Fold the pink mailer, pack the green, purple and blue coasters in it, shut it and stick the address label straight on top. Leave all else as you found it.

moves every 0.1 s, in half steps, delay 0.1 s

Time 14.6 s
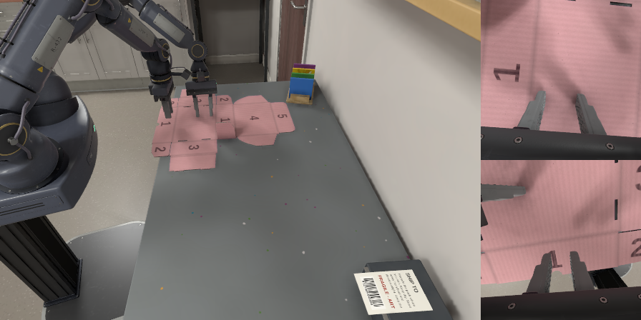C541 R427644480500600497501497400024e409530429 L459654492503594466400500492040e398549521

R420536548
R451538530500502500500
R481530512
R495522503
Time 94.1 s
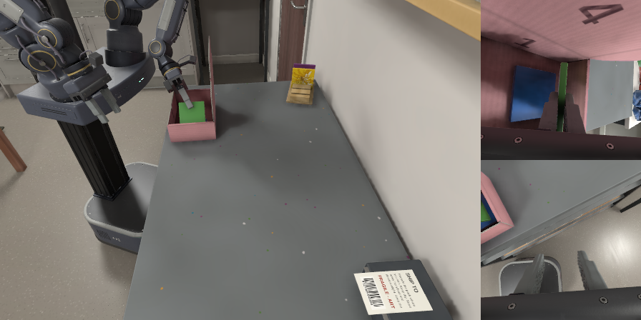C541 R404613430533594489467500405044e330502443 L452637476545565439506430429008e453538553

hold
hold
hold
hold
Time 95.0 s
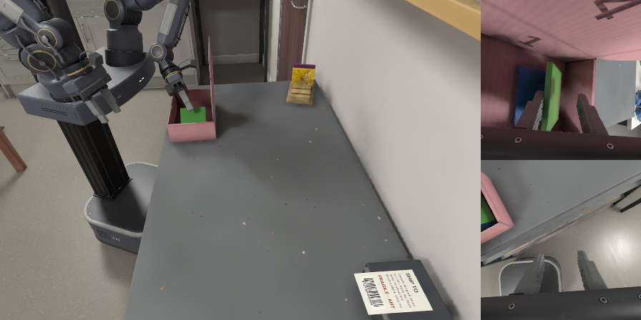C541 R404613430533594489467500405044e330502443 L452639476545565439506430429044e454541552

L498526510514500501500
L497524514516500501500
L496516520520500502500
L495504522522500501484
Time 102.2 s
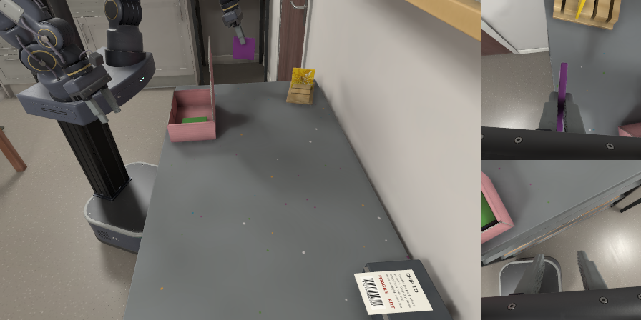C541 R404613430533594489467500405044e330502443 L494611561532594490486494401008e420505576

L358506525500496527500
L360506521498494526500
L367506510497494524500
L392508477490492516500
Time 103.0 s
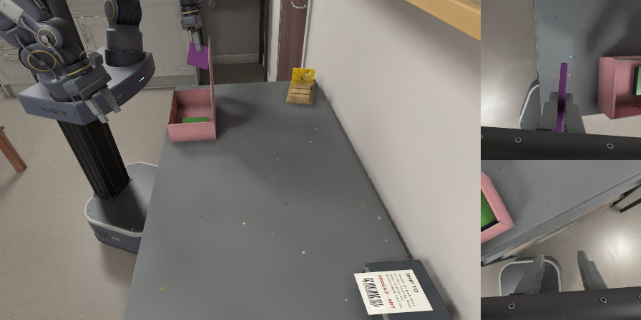C541 R404613430533594489467500405044e331502443 L452615549515596477497478403008e399499587

L494514358468486487500
L492514357468486487500
L492514355466488485500
L492512357466488485500
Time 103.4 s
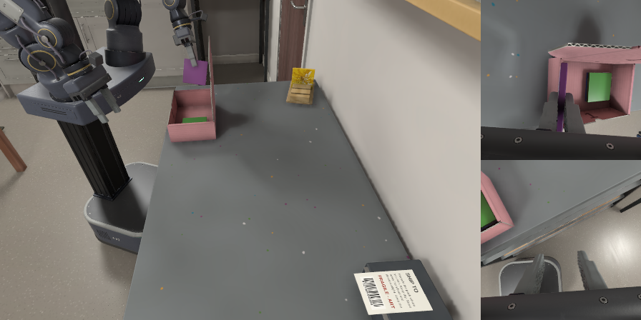C541 R404613430533594489467500405044e331502443 L451619520527587459503457410008e409500577

L493510359466486487500
L493508363468486487500e585552418
L493508372470488487500e572556411
L493508398476492489500e552550421
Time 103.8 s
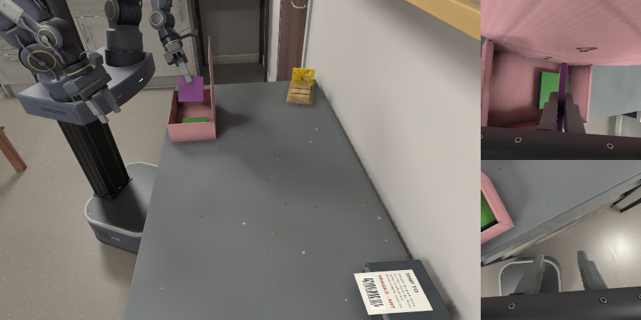C541 R404613430533594489467500405044e331502443 L450621491540573445506438422008e426508563

L496504434483494492500e531536443
L497502469491496496500e517520471
L498500489e507508487
Le502502498
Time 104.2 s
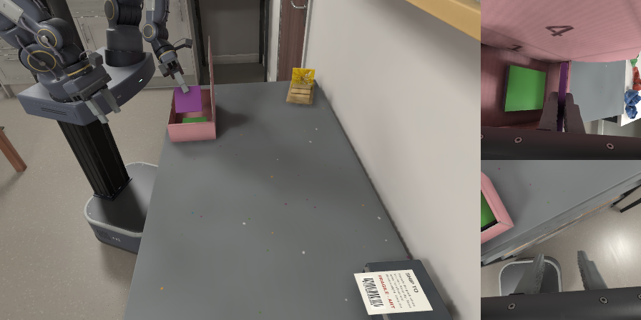C541 R404613430533594489467500405044e330502443 L450622479546565439506430429008e433515551

hold
hold
hold
L500510498
L501526496
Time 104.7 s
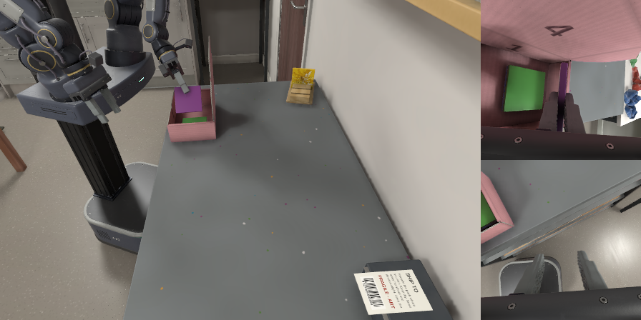C541 R404613430533594489467500405044e331502443 L450622479546565439506430429008e434516551

L505544495
L506558493
L506558493
L503546495
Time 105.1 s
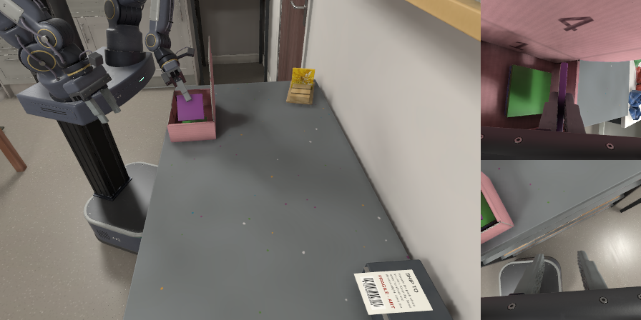C541 R404613430533594489467500405044e331501443 L451631477546565439506430429008e440524545

L502528498
L500514500500500500536
hold
L498500502
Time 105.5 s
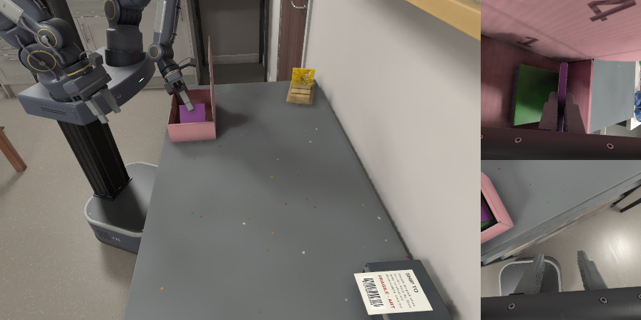C541 R404613430533594489467500405044e331502443 L452638476546565439506430429008e445531541

hold
hold
hold
hold
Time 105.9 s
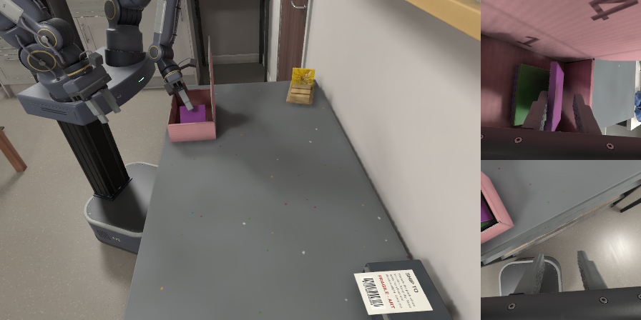C541 R404613430533594489467500405044e331502443 L452639476546565439506430429033e445531541

hold
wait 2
R502500502500500500540 L498504508502500500522
R505500503500500500540 L497512514508500500500
R507500504500498500540 L499520516514500501500
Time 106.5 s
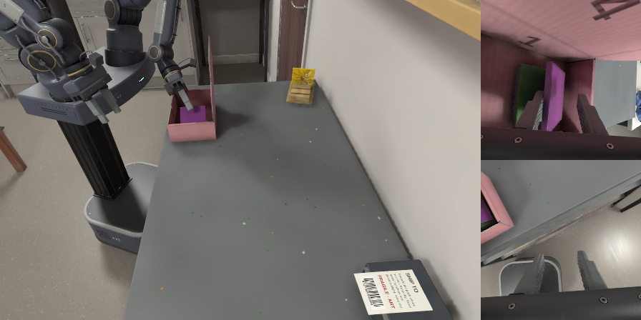C541 R405613430533594489467500405045e331501443 L452639477546566440506431428044e445531541

R507500504500498500540 L499522516516500501500
R503500505500498500540 L498518520520500502500
R499500504500500500529 L495506522522500501484
L493486515
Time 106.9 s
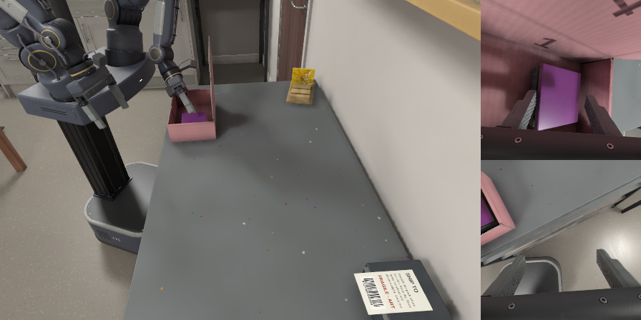C541 R406613430533594489468500405102e334500444 L451644480545574449507441420066e442529538

L488468508504500499504
L486448515502504498500
R500498502 L485434532504510499500
L491440559507520497500
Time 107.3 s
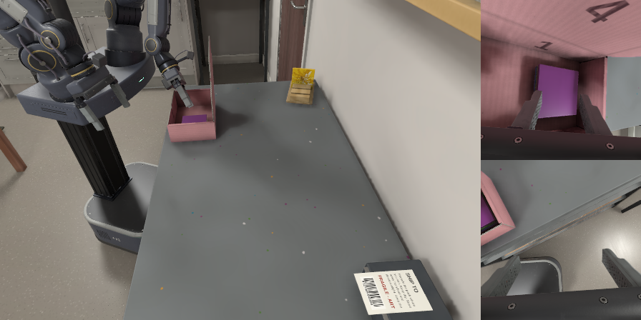C541 R406613430533594489468500405110e334500444 L449637482545576452505444417050e434521539

L501454588510528494500
L509470608512534492500
L510478615514536491500
L510480615514536491500
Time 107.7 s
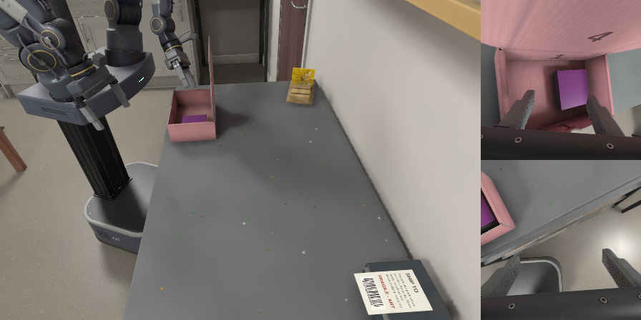C541 R406613430533594489468500405110e335500444 L450627502537578449484451414070e429510560

L511482603512534492500
L509488580509526496500
L507492553507516495500
L503496525
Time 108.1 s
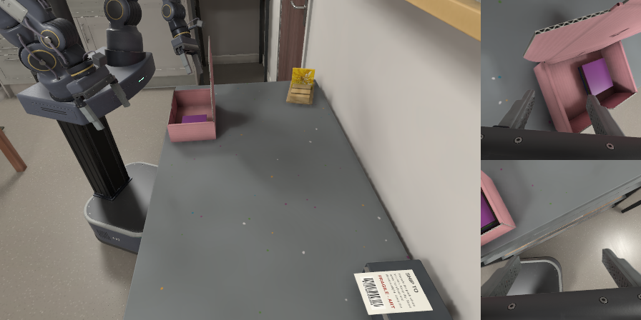C541 R406613430533594489468500405110e335500444 L451624521530580448464459416070e423508585

L498498508502502500500
hold
hold
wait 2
L498498498
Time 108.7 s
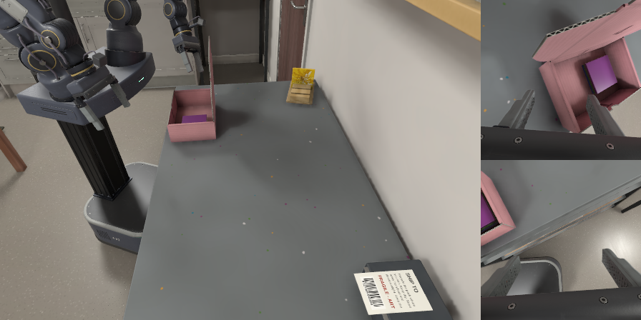C541 R406613430533594489468500405110e335500444 L452624523529581449462461416070e421508589

hold
hold
hold
B500496500
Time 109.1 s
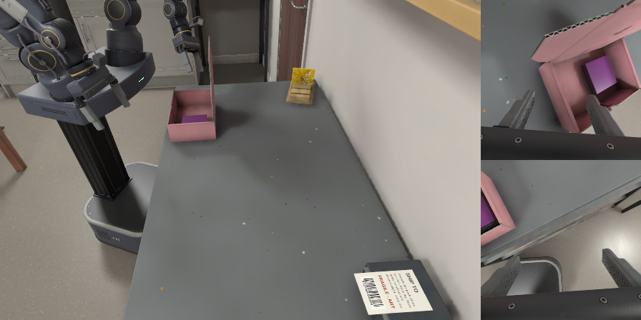C541 R406613430533594489468500405110e335500444 L452623522529581449462461416070e421508589

B500484500
B500468500
B500454500
B500446500
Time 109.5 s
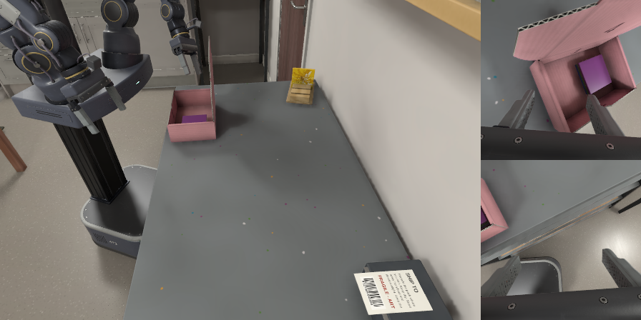C541 R403613423532594489468500405110e333500438 L449624515529581448462460417070e419508583

L497500497 B500446500
B500452500
B500465500
B500480500
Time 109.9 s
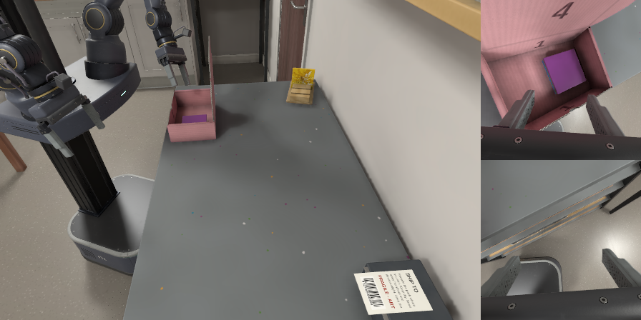C541 R396614401533594490468501405110e325500418 L441624493529581449462461416070e412508562

hold
hold
hold
hold
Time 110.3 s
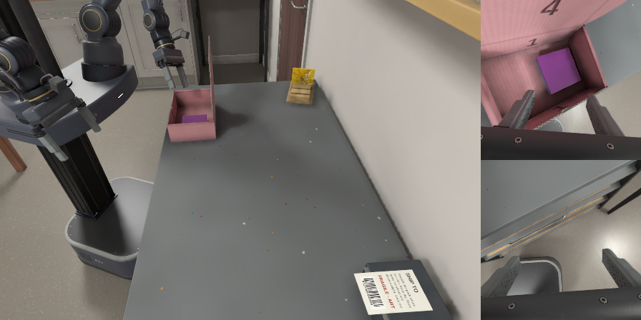C541 R395613400533594489468500405110e324500413 L441624492529581449462460416070e410508558

hold
hold
hold
R502500502 L500500502500502500500
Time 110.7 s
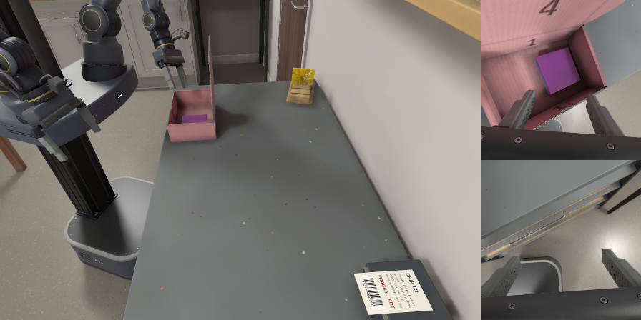C541 R395613399533594489468500405110e324500413 L441624491529581449462461416070e410508557

R515504507502498502500 L500500508502508498500
R536508512503494505500 L501502515507516495500
R564516518505490507500 L503504523512528492500
R585524524509488508500 L506506530514540491500
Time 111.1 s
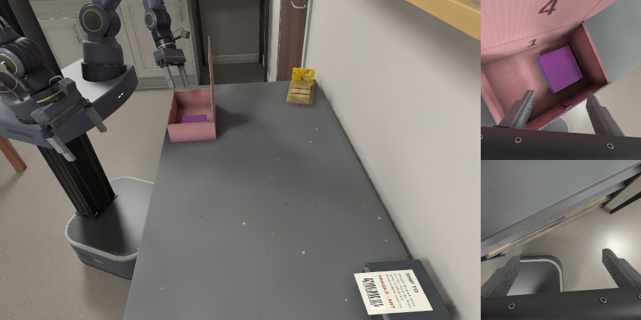C541 R400615401531595492471501404110e332498416 L441624493526582449454464419070e410509559

R604532531512484511500e632520496 L508508539517550489500
R615534535512482511500e626534484 L507508542519554488500
R621536536514482511500e624544486 L509508545521558486500
R625536537514482511500 L510508547523560487500
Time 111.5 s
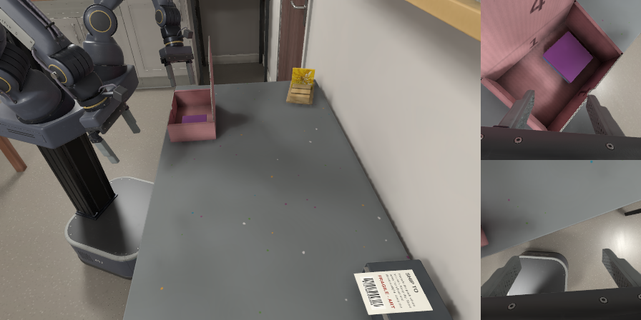C541 R423622407523597502482506402110e359501418 L443626501515587453425479437070e410514572

R623534537514482511500 L510510547521558488500
R621532534512482511500 L509508545521558486500
R620532532512482511500 L508516541519554488500
R622534530512482511500 L507526534519546490500
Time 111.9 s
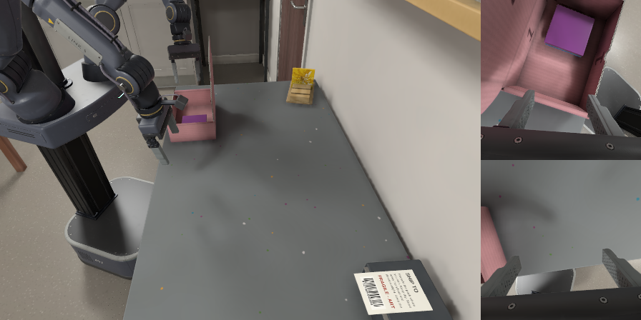C541 R449629415513598514494514401110e384514417 L445628511505593463404494472070e410520580

R620534532512482511500 L505532524512532492500
R611532534512484511500 L501528513507516495500
R593526545510486510500 L497520505502506498500
R567520559507490506500
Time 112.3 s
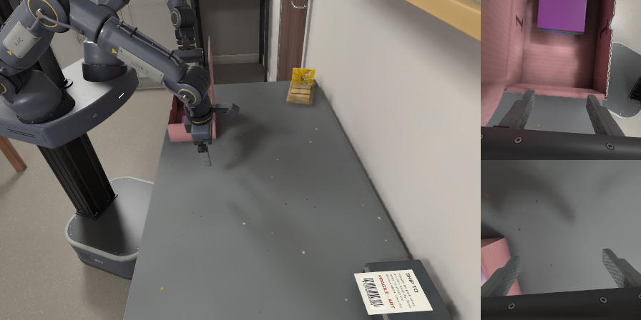C541 R474637422501597523504523403110e404535418 L447634515503595469400500492070e414523581

R536510561503494503500
R509502553
R495498534
R495498513500500498500
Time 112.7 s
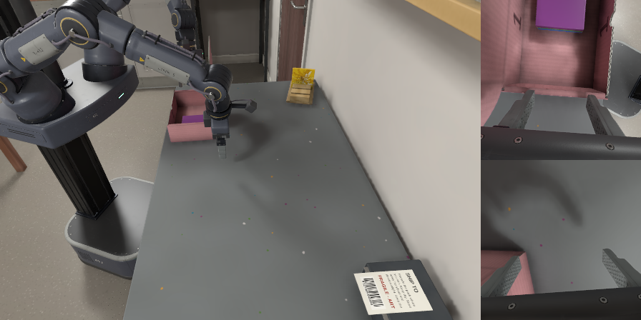C541 R480639434497597526507526404110e412547424 L446635515502595469400500492070e415524581

hold
hold
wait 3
R497498497
hold
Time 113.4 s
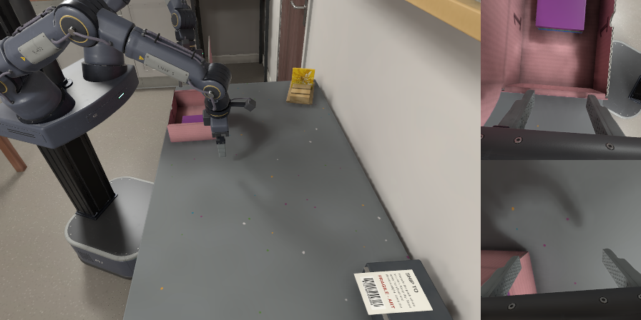C541 R480639435498597526508526404110e412546424 L446635515502595469400500492070e415524581

hold
hold
L502504500
L506510501
L504514499
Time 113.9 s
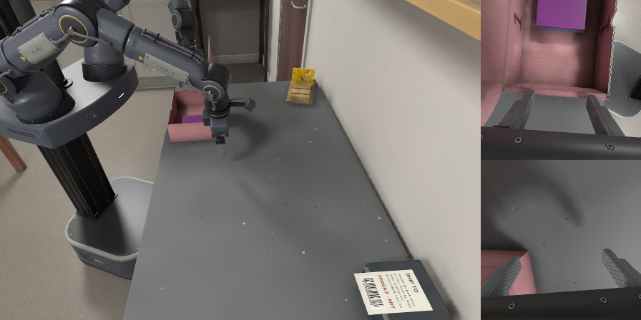C541 R480639435498597526508526404110e412546424 L447636515502595469400500492070e415524581

L500512498
R496498501 L498510500
R493498503 L498508502
R485498503 L498508500
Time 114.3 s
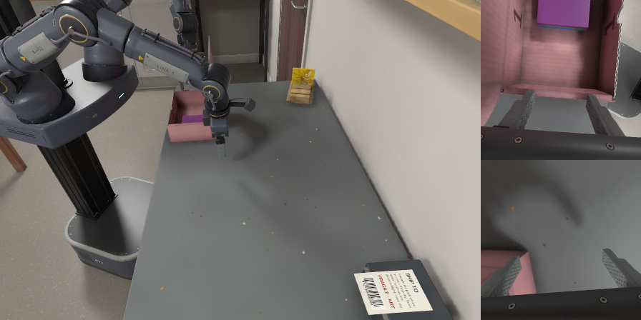C541 R480639435498597526508526404110e411545424 L447638515502595469400500492070e418526581

R478498499 L498512500
R472496498496500499500 L498516502
R465496499492500500500 L498520502
R461492502486500499500
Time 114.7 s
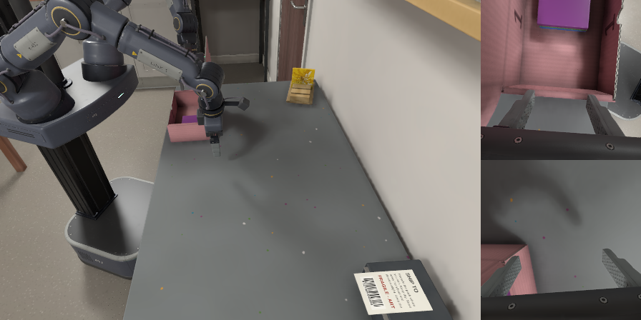C541 R475639435499597524507524403110e410542424 L448638515503595468400500492070e418527581

R459488508484500499500
R458486515482498500500
R460488524482498500500
R461494530482498498500
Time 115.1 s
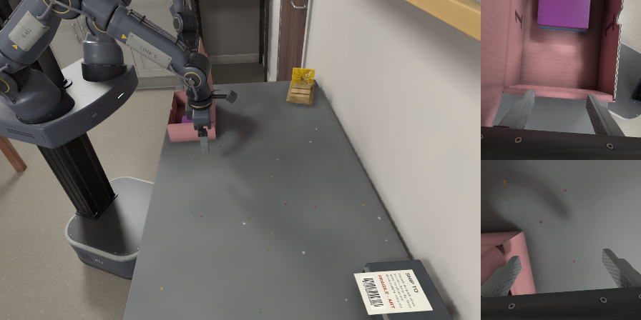C541 R467637436499599512507512401110e405533429 L448638515502595468400500492070e418527581

R460500534484500499500
R474504525490500500500
R489508512
R497510503
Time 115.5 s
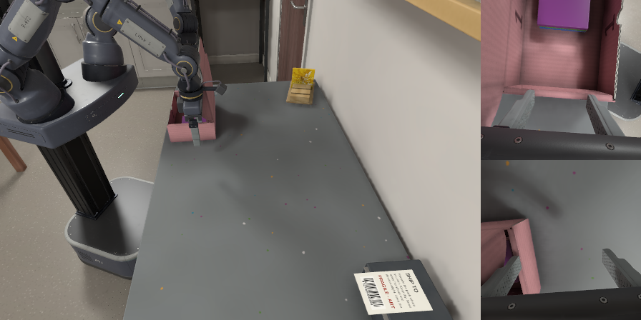C541 R461637442500600503507503400109e402527438 L448638515502595467400500492070e418527581

R498510502 L497518503
R500510500 L499508504502502498500
R500512500 L502492509501506496481
R498522498 L512470521496516491500
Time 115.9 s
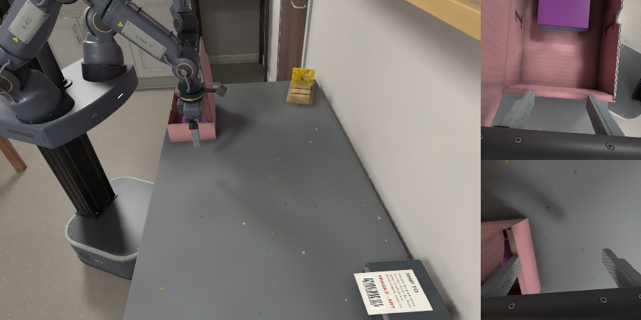C541 R461638442500600504508504400110e403527438 L448638515502595468400500493070e418527581

R499532496 L521450533489526485500
R499532494 L531446548482538478500
L537450557477546473500e429552593
L542452562475550472500
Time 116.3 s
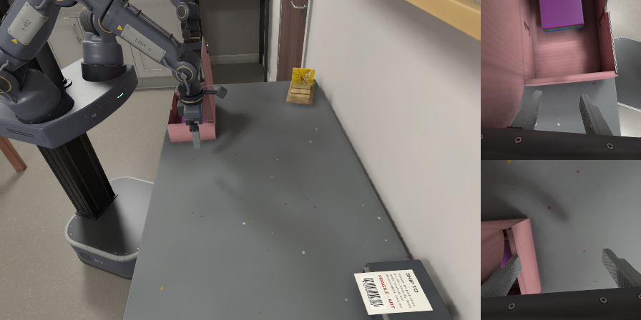C541 R461639442500600508508508401110e403528435 L453629523506591458402513514051e408528591

L542452560475548472500
L552450552477542475500
L563448540482534480500
L576448516490522488500
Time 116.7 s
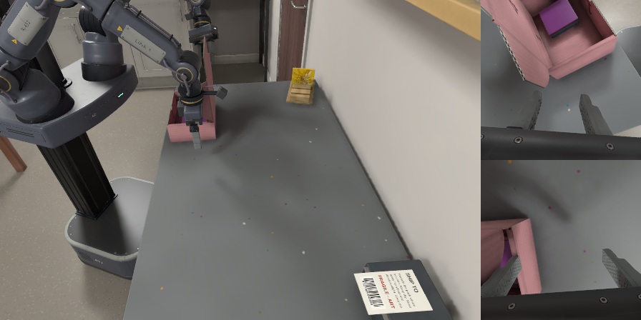C541 R461639442500600508508508401110e403529435 L462619536506581442415535540051e397543608

R497528493 L577452492495510495500
L563464463
L541476441
L519488441
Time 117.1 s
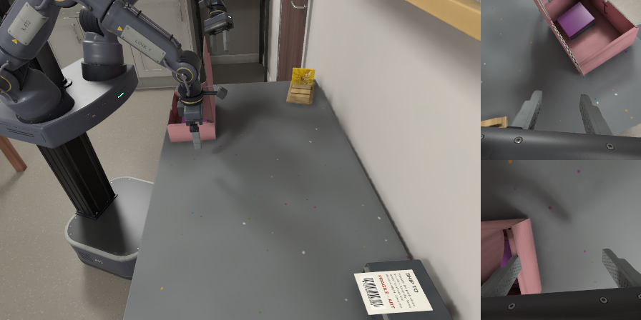C541 R461639442500600509508508401110e403528434 L476611534504579438420540544051e405549606

L503496456
L499498475
L498498489
hold
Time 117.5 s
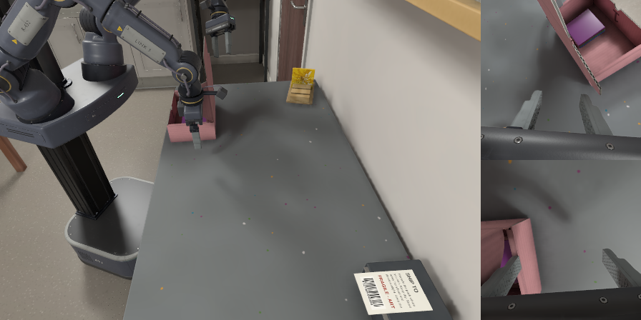C541 R461639442500600509508509401110e403528434 L478609525505579439420539544051e411547603

hold
hold
hold
L500500498
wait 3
R495532495482502500500 L482498498
R493534494480502500500 L462496496
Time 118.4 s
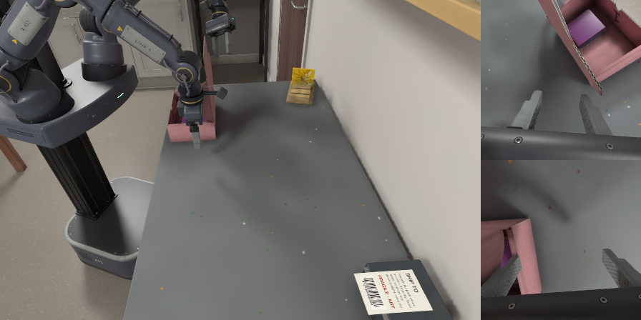C541 R461639442500600508509508401110e403528434 L478609525505579438420540544051e411547602

R493536492480502500500 L453496492
L454498488
R493536492 L451500479
L452502467
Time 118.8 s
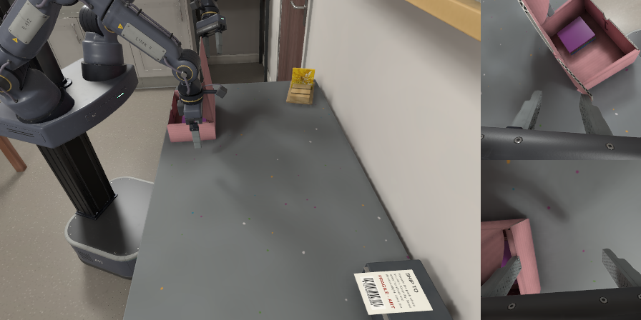C541 R461639442500600506508506401110e403528436 L469609523505579439420540544051e405544604

L458504458
L471506455
L487506458
L494506462
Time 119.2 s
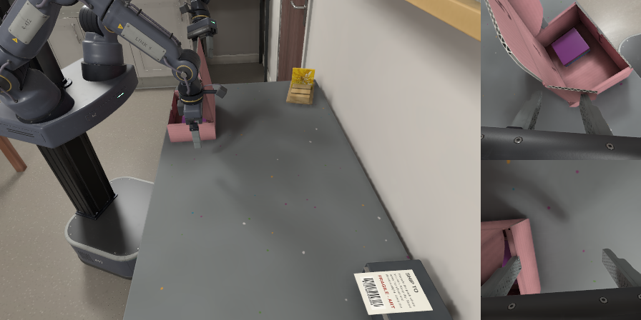C541 R461639442500600506508506401110e403528436 L462610517505579439420540544051e404540603

L498508471
L496510481
L486516487e503510503
L473524490
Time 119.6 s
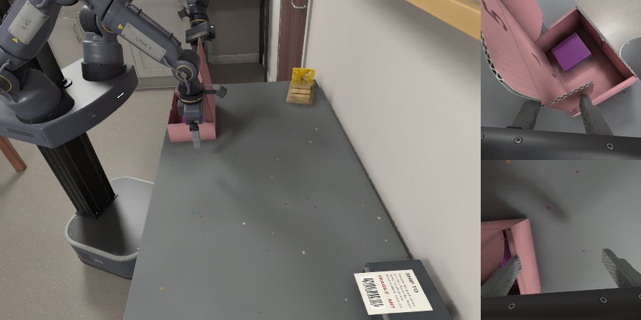C541 R461639442500600506508506401110e403528436 L460612511505579439420540544051e407540601

L465534490
R493536492485502501500 L463542490
R493540494494502501500 L467550491
R493546496502500502500 L471556494
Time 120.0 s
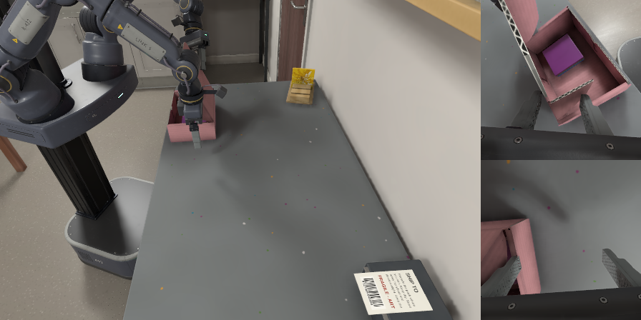C541 R461639442500600507508507401110e403528436 L454619509505578438420540544051e407541602

R495550497506500501500 L477558495502502500497
R492550498506500501500e518528492 L486556499
R493546496500502502500e516522510 L495548503
Re515514526 L501538506502500502496
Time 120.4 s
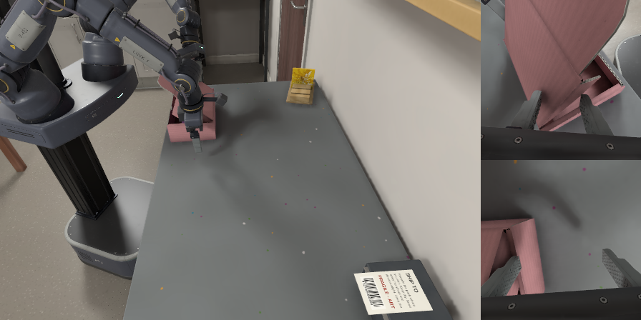C541 R461642442499598522508522403110e404531428 L450630509505578438420540544051e409545602

L508512510503498503500
L521486517507494506500
L544456524512486511500
L562434524519478516500
